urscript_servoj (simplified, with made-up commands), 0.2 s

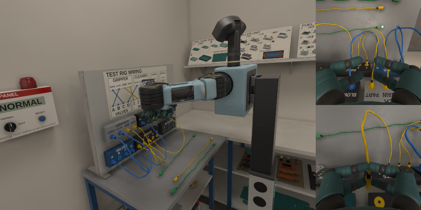R joints 74 8 -78 77 72 -95 -23, 485 24 216, 0 0 -100, 1 100 0, 0, tips 19 -6 106, 19 6 106, -19 12 107, -19 -11 107. L joints 87 60 -86 114 89 -92 -37, 441 236 274, 1 0 -100, 0 100 0, 20, tips 19 18 109, 19 -18 109, -19 -18 109, -19 18 110. Torso joints 860. Base. Camera -185 959 602, 60 -76 -23, -79 -60 -8
right: servoj([1.2888, 0.1323, -1.3623, 1.3356, 1.2602, -1.6640, -0.3996])
right: rq_move(255)
right: set_thumb([0.019, -0.006, 0.106])
right: set_index([0.019, 0.006, 0.106])
right: set_middle([-0.019, 0.012, 0.107])
right: set_ring([-0.019, -0.011, 0.107])
left: servoj([1.5269, 1.0537, -1.4968, 1.9810, 1.5566, -1.6068, -0.6478])
left: rq_move(210)
left: set_thumb([0.019, 0.018, 0.109])
left: set_index([0.019, -0.018, 0.109])
left: set_middle([-0.019, -0.018, 0.109])
left: set_ring([-0.019, 0.018, 0.110])
set_torso([0.860])
set_base([0.000, 0.000, 0.0000])

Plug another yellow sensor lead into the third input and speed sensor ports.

right: servoj([1.3273, -0.0040, -1.3601, 1.1044, 1.2600, -1.6431, -0.5280])
right: set_thumb([0.019, 0.005, 0.097])
right: set_index([0.019, -0.010, 0.090])
right: set_middle([-0.019, -0.007, 0.090])
right: set_ring([-0.019, 0.006, 0.091])
left: servoj([1.5270, 1.0522, -1.4968, 1.9806, 1.5567, -1.6067, -0.6468])
set_base([0.000, 0.000, -0.0005])
